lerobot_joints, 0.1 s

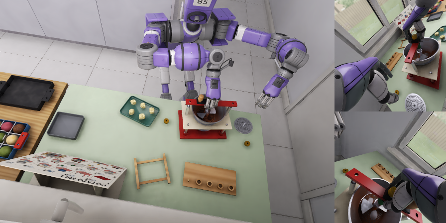R joints 147 22 -89 103 73 -94 89, 552 -3 234, 0 0 -100, 99 -17 0, 23, tips 16 26 124, 21 64 125, 4 65 125, -13 65 121. L joints 136 54 -71 84 103 -81 -15, 591 228 268, 0 0 -100, -67 74 0, 47, tips 15 -16 124, 21 -78 126, 4 -78 126, -13 -78 122. Torso joints 254. Base. Camera 1048 -372 1034, -51 16 -85, 19 98 7
{"right_j1.pos": 146.9, "right_j2.pos": 21.5, "right_j3.pos": -88.6, "right_j4.pos": 102.5, "right_j5.pos": 72.9, "right_j6.pos": -94.5, "right_j7.pos": 88.7, "right_grip.pos": 24, "right_thumb_x.pos": 15.7, "right_thumb_y.pos": 26.4, "right_thumb_z.pos": 124.1, "right_index_x.pos": 21.2, "right_index_y.pos": 64.3, "right_index_z.pos": 125.4, "right_middle_x.pos": 3.6, "right_middle_y.pos": 64.6, "right_middle_z.pos": 124.8, "right_ring_x.pos": -12.7, "right_ring_y.pos": 64.7, "right_ring_z.pos": 121.3, "left_j1.pos": 135.6, "left_j2.pos": 53.9, "left_j3.pos": -71.1, "left_j4.pos": 84.2, "left_j5.pos": 102.9, "left_j6.pos": -80.5, "left_j7.pos": -14.5, "left_grip.pos": 49, "left_thumb_x.pos": 14.7, "left_thumb_y.pos": -15.5, "left_thumb_z.pos": 124.5, "left_index_x.pos": 21.4, "left_index_y.pos": -78.0, "left_index_z.pos": 125.8, "left_middle_x.pos": 4.3, "left_middle_y.pos": -77.5, "left_middle_z.pos": 125.7, "left_ring_x.pos": -12.5, "left_ring_y.pos": -78.0, "left_ring_z.pos": 121.8, "t1.pos": 254.4, "forward.pos": 0.0, "left.pos": 0.0, "turn_left.pos": 0.0}

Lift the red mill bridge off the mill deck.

{"right_j1.pos": 147.6, "right_j2.pos": 21.4, "right_j3.pos": -88.0, "right_j4.pos": 101.8, "right_j5.pos": 73.6, "right_j6.pos": -95.0, "right_j7.pos": 87.9, "right_grip.pos": 9, "right_thumb_x.pos": 17.1, "right_thumb_y.pos": 45.6, "right_thumb_z.pos": 118.5, "right_index_x.pos": 20.2, "right_index_y.pos": 53.4, "right_index_z.pos": 121.7, "right_middle_x.pos": 3.9, "right_middle_y.pos": 59.7, "right_middle_z.pos": 123.1, "right_ring_x.pos": -12.5, "right_ring_y.pos": 62.8, "right_ring_z.pos": 120.7, "left_j1.pos": 135.6, "left_j2.pos": 53.9, "left_j3.pos": -71.1, "left_j4.pos": 84.3, "left_j5.pos": 102.9, "left_j6.pos": -80.5, "left_j7.pos": -14.5, "left_grip.pos": 48, "left_thumb_x.pos": 14.7, "left_thumb_y.pos": -17.1, "left_thumb_z.pos": 124.5, "left_index_x.pos": 21.4, "left_index_y.pos": -77.0, "left_index_z.pos": 125.8, "left_middle_x.pos": 4.3, "left_middle_y.pos": -76.5, "left_middle_z.pos": 125.7, "left_ring_x.pos": -12.5, "left_ring_y.pos": -78.1, "left_ring_z.pos": 121.8, "t1.pos": 254.4, "forward.pos": 0.2, "left.pos": 0.1, "turn_left.pos": 0.0}
